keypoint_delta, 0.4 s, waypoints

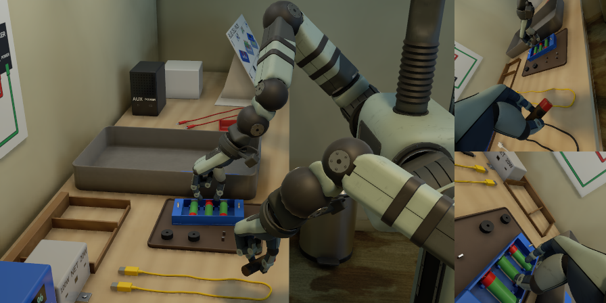R -38 573 1050, 0 100 1, -100 0 2, 13, tips 12 21 105, 13 57 105, 5 36 59, -9 35 52. L 56 519 723, 0 100 0, 67 0 -74, 5, tips 13 -27 104, 13 -52 105, 5 -38 53, -8 -37 47. Base. Camera 630, 0 40 92, 100 -1 0

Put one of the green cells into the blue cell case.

R500481500506500498497500499t500500500i499501500m500500502r500499503 L500500500497500504503500496t501484494i502514495m500500500r500500500 B500500500
